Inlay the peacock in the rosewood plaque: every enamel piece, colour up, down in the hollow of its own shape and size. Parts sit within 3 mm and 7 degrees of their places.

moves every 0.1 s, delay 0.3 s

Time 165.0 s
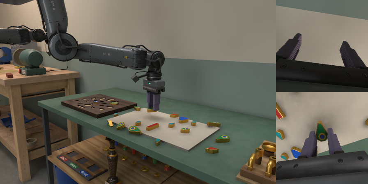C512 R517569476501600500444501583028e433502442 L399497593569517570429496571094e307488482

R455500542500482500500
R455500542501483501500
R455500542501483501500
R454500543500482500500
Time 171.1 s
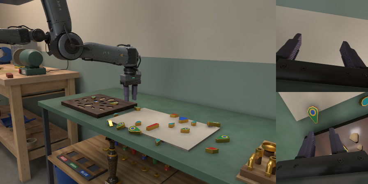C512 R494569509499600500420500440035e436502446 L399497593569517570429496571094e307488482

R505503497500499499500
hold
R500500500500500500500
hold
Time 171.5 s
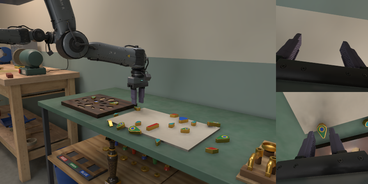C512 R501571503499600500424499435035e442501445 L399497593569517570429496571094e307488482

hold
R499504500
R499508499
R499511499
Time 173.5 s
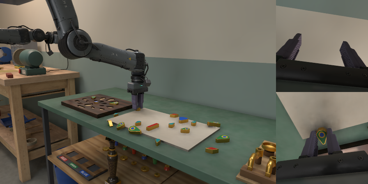C512 R501577503500600500424500435025e445500442 L399497593569517570429496571094e307488482

R496483501500499500500
R491482501500497500500
R479485501500494500500
R467489502500490500500
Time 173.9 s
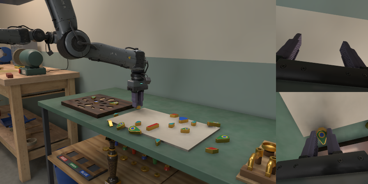C512 R501574503500600500424500435025e444501443 L399497593569517570429496571094e307488482

R459496503500487500500
R457500503500486500500
R458502503500487500500
R462504503500488501500
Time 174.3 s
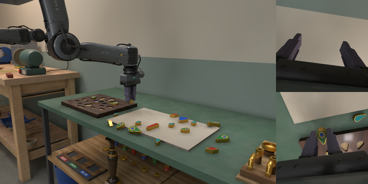C512 R490568504500600500432500426025e434502443 L399497593569517570429496571094e307488482

R470504502500490501500
R478503502500493500500
R487503501500496500500
R495502501
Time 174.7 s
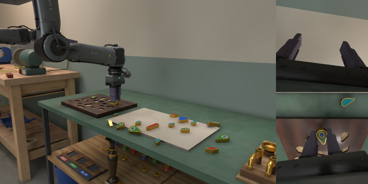C512 R472569506500600500448500415025e427503437 L399497593569517570429496571094e307488482

hold
hold
hold
R500503500500499500500
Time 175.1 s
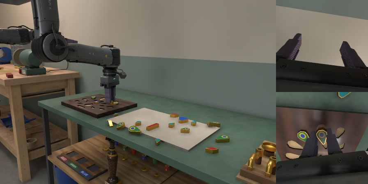C512 R467570506500600500453500412025e426503434 L399497593569517570429496571094e307488482

R500506500
R500507500
R500508500
R500508500
R500507499
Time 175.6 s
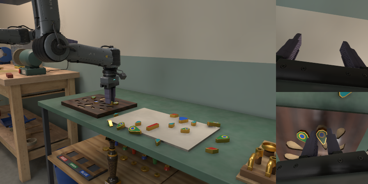C512 R467571506500600500453500412025e427503434 L399497593569517570429496571094e307488482

R500506499
R500504500
R500502500499499500500
hold
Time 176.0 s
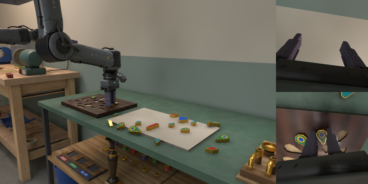C512 R467575506500600500453500412025e431502432 L399497593569517570429496571094e307488482

R500501500500500500500
hold
R500500500
hold
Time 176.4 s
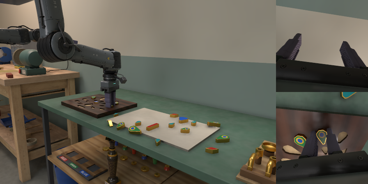C512 R467576506500600500454500411025e432502432 L399497593569517570429496571094e307488482

hold
hold
R500500500500500500526
hold
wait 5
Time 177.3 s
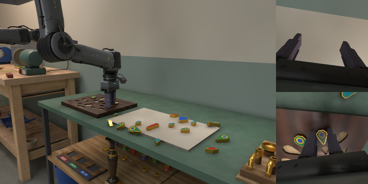C512 R467576506500600500454500411034e432502432 L399497593569517570429496571094e307488482

R500496500
R500491500
R500487496
R502484490500501500500
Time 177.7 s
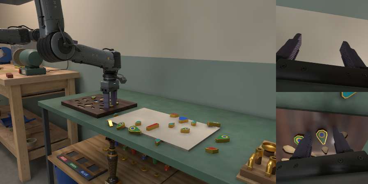C512 R467576506500600500454500411051e432502432 L399497593569517570429496571094e307488482

R507486474500502500500
R511490458500502500500
R514495446501502499500
R516499440503503497500
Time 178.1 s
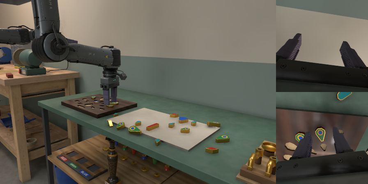C512 R467570504500600500453500412051e426503433 L399497593569517570429496571094e307488482

R518501438504503496500
R518502438504503495500
R517504443505503495500e500477437
R516505447506503495500e496474445
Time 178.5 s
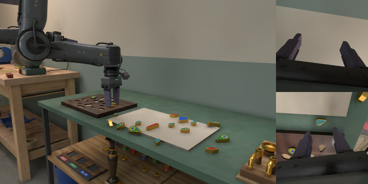C512 R473568482502600503450503414051e415501423 L399497593569517570429496571094e307488482

R513505458506502495500e493476459
R510505469505502495500e491481472
R506504481504502496500
R502503491
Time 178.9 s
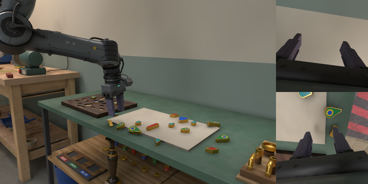C512 R480569456510599510447514417051e414492398 L399497593569517570430496571094e307488482

R501502497501500499500
hold
hold
R500500500
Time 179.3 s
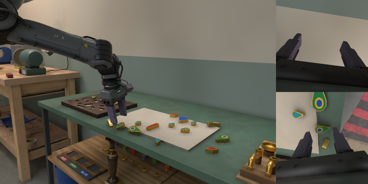C512 R483571446515598515446521419051e411486390 L399497593569517570429496571094e307488482

hold
R500504501
R500509501
R501512502
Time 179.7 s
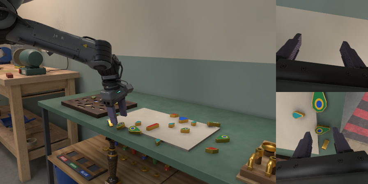C512 R483571446516597516446522419051e410486389 L399497593569517570429496571094e307488482

R502514502
R502512502
R501508501
hold
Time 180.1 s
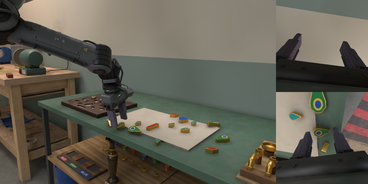C512 R483575446516597516446522419051e411486390 L399497593569517570429496571094e307488482

R500501501
hold
R500500500
R500500500501500500460
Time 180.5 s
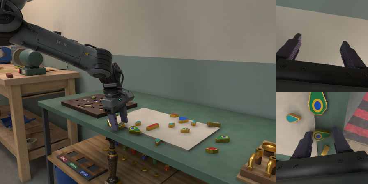C512 R484578447516597516446522419051e413487391 L399497593569517570429496571094e307488482

R500500500501500500460
R500500500500500500460
hold
R500500500500500500460
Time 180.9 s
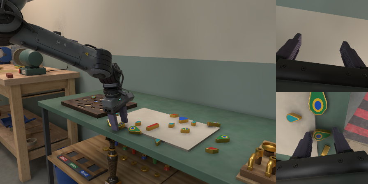C512 R484579447516597517446522419051e413487391 L399497593569517570429496571094e307488482

R500500500500500500490
R500499500500500500490
R500494500500500500490
R500487500
R498482503498499501500e498502503
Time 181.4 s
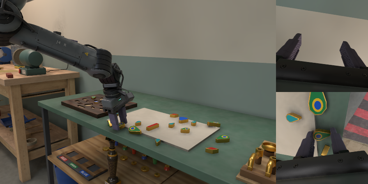C512 R484579447516597516446522419040e413487391 L399497593569517570429496571094e307488482

R496480509496497502500
R490482523495493503500
R483487537494488504500
R477493548493485504500e513521534
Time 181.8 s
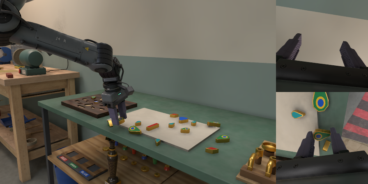C512 R483572448515598515447520418040e412487391 L399497593569517570429496571094e307488482

R474498553493483504500e509523545
R472501554494483504500e505521551
R471501554494483504500e495518554
R470500554496482503500e494512548
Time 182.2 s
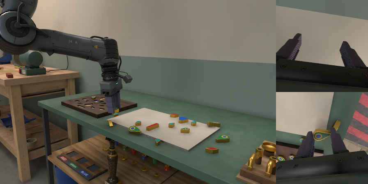C512 R475567465507599507463509408040e417493400 L399497593569517570429496571094e307488482

R469500554498482503500e503508537
R469500552499483501500
R468500552500483501500
R467500551500482501500
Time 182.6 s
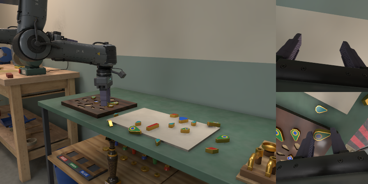C512 R462568490501600501489501401040e417501422 L399497593569517570429496571094e307488482

R466500551500482500500
R465500550500483500500
R464501549501483501500
R465502546501484501500
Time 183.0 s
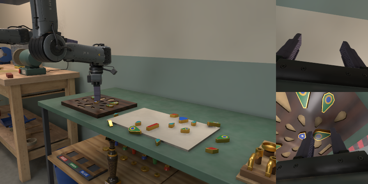C512 R448568513500600499517499401040e424503435 L399497593569517570429496571094e307488482

R467503542500485500500
R473503534501488500500
R479503525501491500500
R487503514500494501500
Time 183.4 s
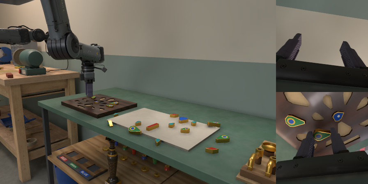C512 R433569535500600499541499409040e432502451 L399497593569517570429496571094e307488482

R494502506500497501500
R498500502
R500500500
hold
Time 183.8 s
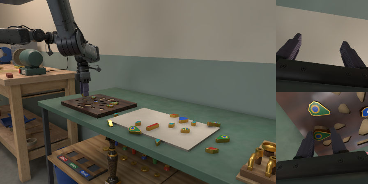C512 R425570545500600500553500415040e435499464 L399497593569517570429496571094e307488482

hold
R500503500
R501506500
R501507500
R500508500
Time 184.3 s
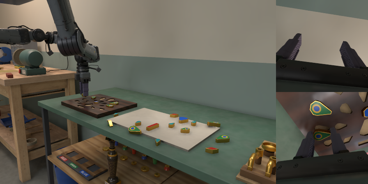C512 R425571545500600500553500415040e436498464 L399497593569517570429496571094e307488482

R500508500
R501506501
R501505500
R500505500
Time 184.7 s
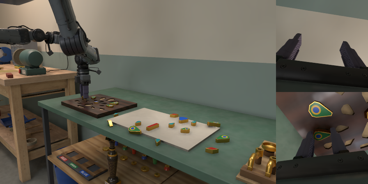C512 R425574545500600500553500415040e438498465 L399497593569517570429496571094e307488482

hold
hold
R500501500500500499510
R500501500500500499507
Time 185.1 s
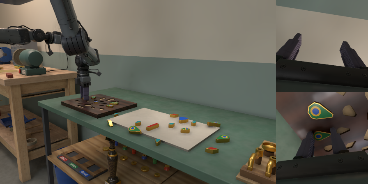C512 R425576545500600500553500415040e439497465 L399497593569517570429496571094e307488482

hold
hold
hold
hold
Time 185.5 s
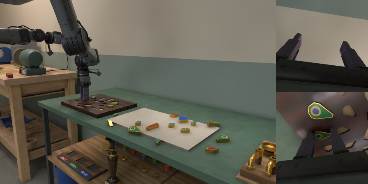C512 R425576545501600500553499415040e439497465 L399497593569517570429496571094e307488482

R500499500
R500494500
R500489500
R503485498500503501500
R509485493500508500500
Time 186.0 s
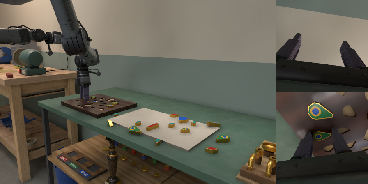C512 R425576545501600500553499415047e439497465 L399497593569517570429496571094e307488482

R522487483500517500500
R534491473500526500500
R542496466500532500500
R545499464500536500500
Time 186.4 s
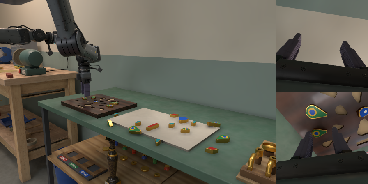C512 R428569543500600500545500411047e436499462 L399497593569517570429496571094e307488482

R546500463500537500500
R547500463499536500500
R546500463499536500500
R545500464500537499500
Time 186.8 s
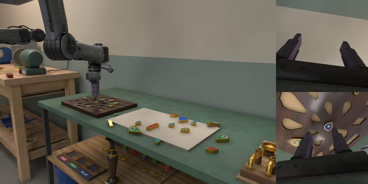C512 R447568527500600500495500400047e430502448 L399497593569517570430496571094e307488482

R545500463500537499500
R545500462500536499500
R544500462500536500500
R545500462500536500500
